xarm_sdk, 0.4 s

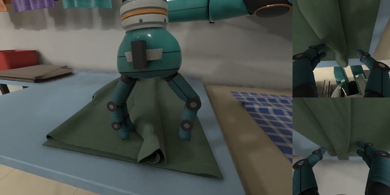R 724 -109 813, 39 -24 -89, 41 91 -7, 80, tips 0 -49 146, 12 48 147, -12 48 147. L 369 -53 813, -11 -7 -99, -41 -91 11, 80, tips 0 49 145, 12 -48 147, -12 -47 147. Base. Head -8 23. Camera 187 -14 947, 91 -14 -39, -15 -99 0
right.set_servo_cartesian([724.1, -108.8, 813.2, -175.7, 27.0, 157.4])
right.set_gripper_position(541)
right.move_thumb(0.0, -49.3, 145.5)
right.move_index(11.5, 47.8, 146.6)
right.move_middle(-11.5, 48.1, 146.8)
left.set_servo_cartesian([369.2, -53.3, 812.9, 173.6, 3.9, -24.8])
left.set_gripper_position(539)
left.move_thumb(0.0, 49.3, 145.2)
left.move_index(11.5, -48.1, 146.7)
left.move_middle(-11.5, -47.4, 146.9)
base.move(0.0, 0.0, 0.0)
head.move(-8.5, 22.8)

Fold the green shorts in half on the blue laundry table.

right.set_servo_cartesian([719.2, -116.1, 811.7, -175.7, 27.0, 157.3])
right.set_gripper_position(544)
right.move_thumb(0.0, -49.5, 145.5)
right.move_index(11.5, 47.9, 146.5)
right.move_middle(-11.5, 48.5, 146.8)
left.set_servo_cartesian([367.2, -63.0, 809.6, 173.6, 3.8, -24.8])
left.set_gripper_position(542)
left.move_thumb(0.0, 49.4, 145.2)
left.move_index(11.5, -49.0, 146.3)
left.move_middle(-11.5, -47.7, 146.9)
base.move(0.1, 0.0, 0.0)
